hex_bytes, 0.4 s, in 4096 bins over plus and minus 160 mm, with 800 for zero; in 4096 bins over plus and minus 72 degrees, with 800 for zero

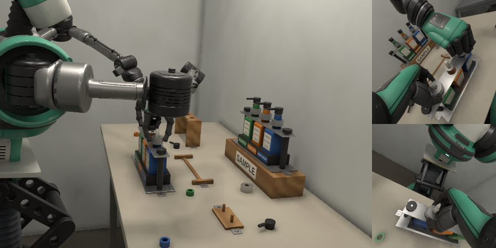R -67 344 1063, 2 99 -12, -98 0 -18, 20, tips 15 22 124, 16 71 125, 6 43 73, -10 40 65, -21 39 59. L -109 344 1211, -3 99 -12, -97 0 25, 21, tips 15 -22 124, 15 -72 126, 7 -44 74, -10 -40 66, -21 -39 60. Base. Camera 1293, 2 27 96, 100 -6 0

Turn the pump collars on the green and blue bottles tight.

7FC8028047E17FA919F617F98417EB8037BA7EA8018017DE8018007DF8088017DF7FB7F98037DB7FF931F4480C7567DA81889D7DB8007FE7DC8008017D88088027E0800800800
